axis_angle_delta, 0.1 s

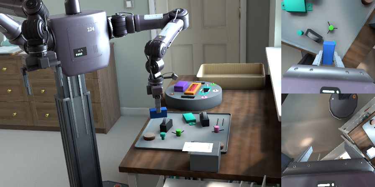R 399 -315 399, 0 0 -100, 0 100 0, 110. L 375 205 149, 1 0 -100, 84 -55 1, 35. Base. Camera 1628 -737 778, -78 53 -33, 58 81 -9

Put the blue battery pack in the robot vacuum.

right position: 0.0 0.0 0.0
left position: -1.8 5.1 -0.1; rotation: 0.05 0.06 1.00 7.0; gripper: 0.0
base: 0.0 0.0 0.0
